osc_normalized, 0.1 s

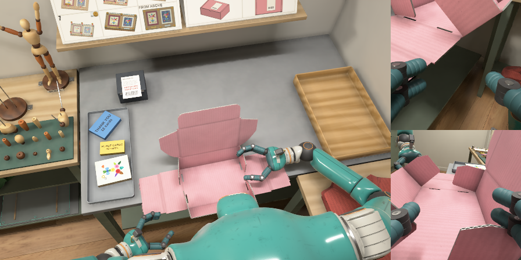R 368 -110 864, 0 100 -6, 99 1 17, 74, tips 0 -46 145, 12 45 147, -12 45 147. L 232 212 792, 46 -83 -33, -87 -49 1, 61, tips 0 40 145, 12 -38 147, -12 -39 147. Base. Camera -94 170 1944, 51 -11 -85, -20 -98 1

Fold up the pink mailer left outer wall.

[0.001, 0.000, 0.007, 0.000, 0.043, -0.001, -0.25, 0.000, 0.000, 0.000, 0.000, 0.000, 0.000, 0.000, 0.000, 0.000, -0.058, -0.008, 0.026, 0.000, 0.000, 0.000, -0.52, 0.000, 0.051, 0.000, 0.000, -0.053, 0.000, 0.000, -0.072, -0.006, 0.000, 0.000, 0.000]
